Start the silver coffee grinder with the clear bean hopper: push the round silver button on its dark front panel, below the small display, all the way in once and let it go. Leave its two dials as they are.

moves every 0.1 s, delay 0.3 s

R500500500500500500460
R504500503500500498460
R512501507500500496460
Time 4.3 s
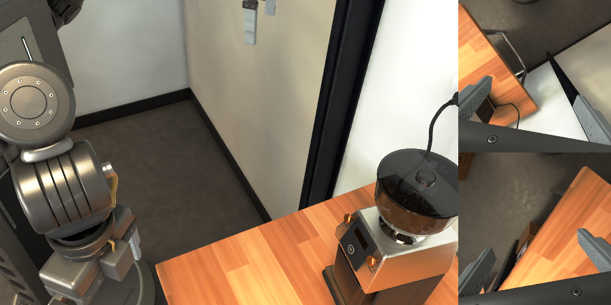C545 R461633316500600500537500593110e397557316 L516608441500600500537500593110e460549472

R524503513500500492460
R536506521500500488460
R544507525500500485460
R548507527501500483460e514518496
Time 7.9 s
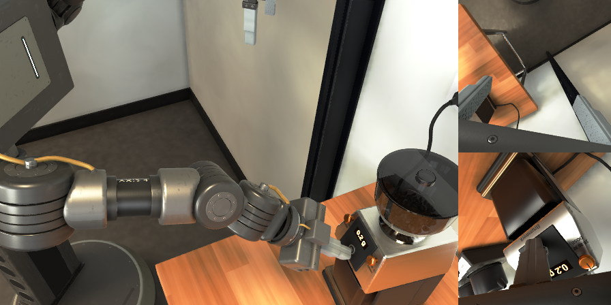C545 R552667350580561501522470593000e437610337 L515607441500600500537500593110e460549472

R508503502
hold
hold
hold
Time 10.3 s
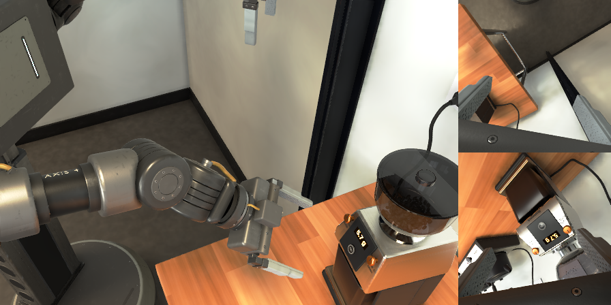C545 R531652349580561501522470593110e424593318 L516608441500600500537500593110e460549472

hold
hold
hold
hold
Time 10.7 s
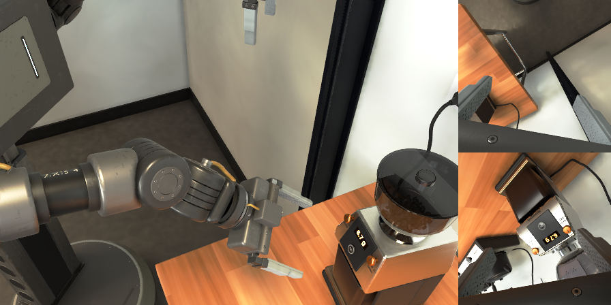C545 R531652349580561501522470593110e424593318 L516608441500600500537500593110e460549472

hold
hold
hold
hold
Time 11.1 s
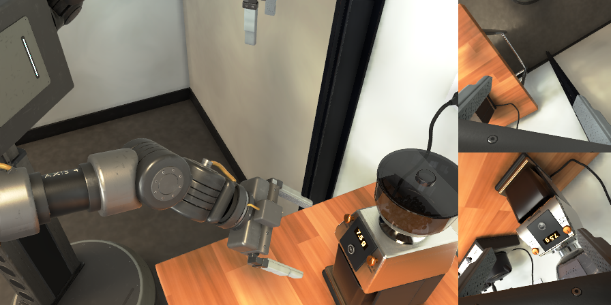C545 R531652349580561501522470593110e424593318 L516608441500600500537500593110e460549472

hold
hold
hold
hold
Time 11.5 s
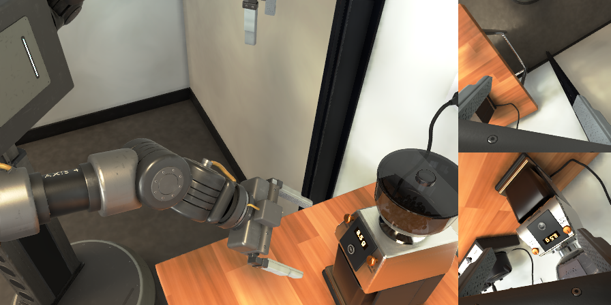C545 R531652349580561501522470593110e424593318 L516608441500600500537500593110e460549472

hold
hold
hold
hold
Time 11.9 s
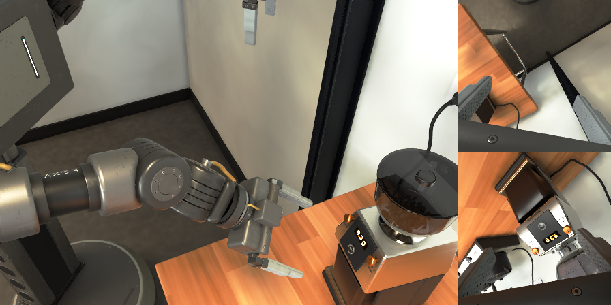C545 R531652349580561501522470593110e424593318 L516608441500600500537500593110e460549472

hold
hold
hold
hold
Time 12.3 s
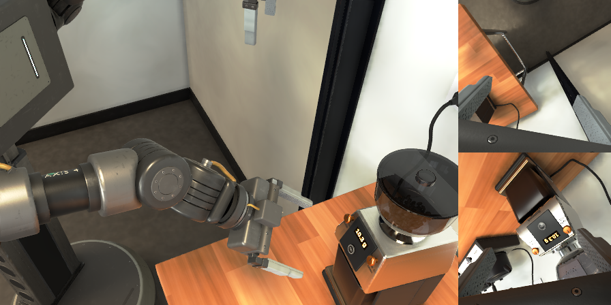C545 R531652349580561501522470593110e424593318 L516608441500600500537500593110e460549472

hold
hold
hold
hold
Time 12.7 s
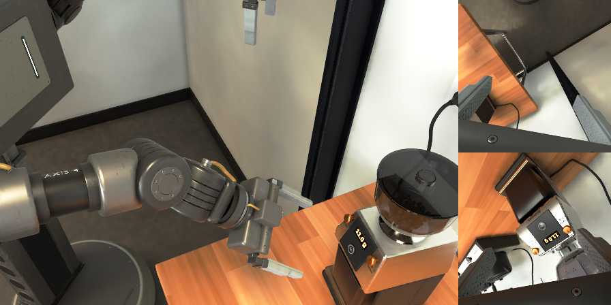C545 R531652349580561501522470593110e424593318 L516608441500600500537500593110e460549472

done
